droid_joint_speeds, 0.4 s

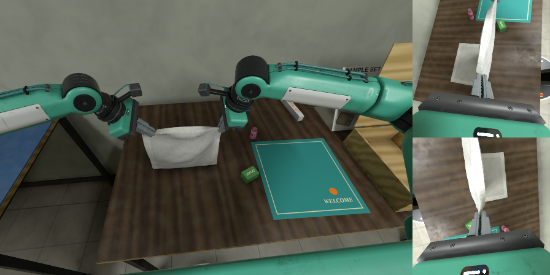R joints 85 41 -82 119 78 -81 -14, 536 -97 270, 23 21 -95, 97 0 23, 4. L joints 89 53 -91 119 90 -56 -29, 543 126 266, 19 -50 -85, -97 1 -23, 2. Torso joints 701. Base. Head -6 49. Camera 133 -7 689, 66 -7 -75, -10 -100 0

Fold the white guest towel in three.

[-0.25, 0.06, -0.12, 0.26, -0.06, 0.05, 0.22, 0.98, -0.24, 0.10, -0.14, 0.27, -0.15, 0.09, 0.21, 1.00, 0.007, 0.000, 0.000, 0.000, 0.00, 0.00]
